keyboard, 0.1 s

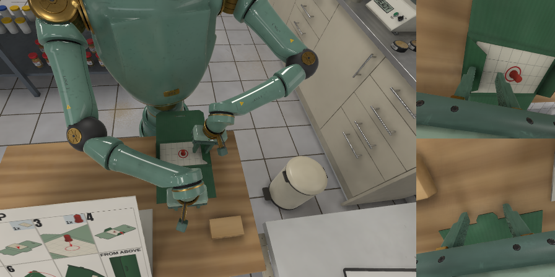R -12 709 192, 0 100 1, -99 0 -13, 60. L 27 702 398, -25 97 -4, -96 -25 -13, 36. Base. Camera 727, 7 84 54, 100 -8 0

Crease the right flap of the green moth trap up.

R> f2
